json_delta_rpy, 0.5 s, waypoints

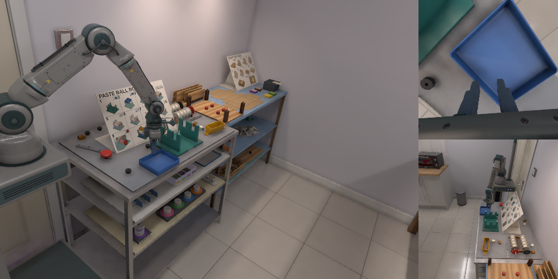R 548 -175 77, 0 0 -100, -59 -81 0, 27. Base. Camera -297 -1006 804, 74 46 -48, 58 -81 12

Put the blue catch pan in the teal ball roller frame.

{"arm": {"position": {"x": -28.5, "y": -17.2, "z": 4.2}, "rotation": {"roll": -0.1, "pitch": 0.0, "yaw": 49.9}}}
